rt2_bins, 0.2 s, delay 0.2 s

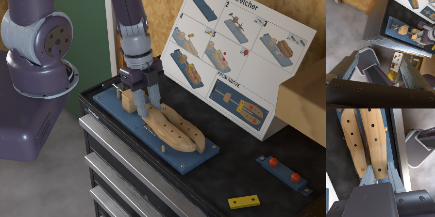R 258 -351 81, -16 -18 -97, -75 66 0, 31. L 336 13 324, 11 -42 -90, -54 -79 30, 94. Base. Camera -737 -585 917, 76 15 -63, 19 -98 -1

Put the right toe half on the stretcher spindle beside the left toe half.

0 128 128 122 128 128 128 255 128 128 128 128 128 128 0 128 128 128
